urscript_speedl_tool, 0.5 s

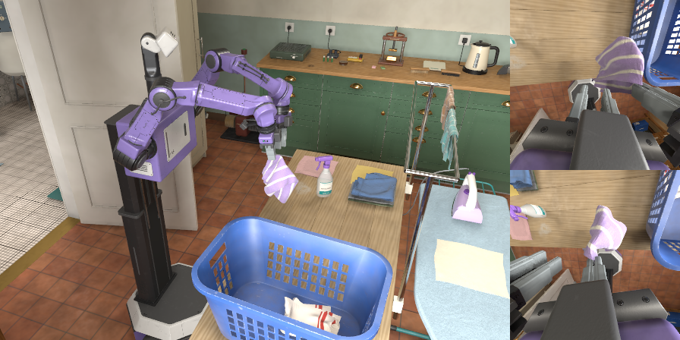R 58 792 1371, 15 98 15, -19 18 -97, 2. L 92 790 1456, 1 98 -22, -53 -18 -83, 28. Base. Camera 2032, 0 53 85, 100 1 0

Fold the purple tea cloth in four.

speedl(in_tool([0.014, 0.003, 0.006, -0.16, -0.04, 0.40]), a=5) # right
rq_move(251) # right
speedl(in_tool([-0.068, -0.079, -0.018, -0.24, 0.19, 0.42]), a=5) # left
rq_move(152) # left
set_base([0.000, 0.000, 0.000])
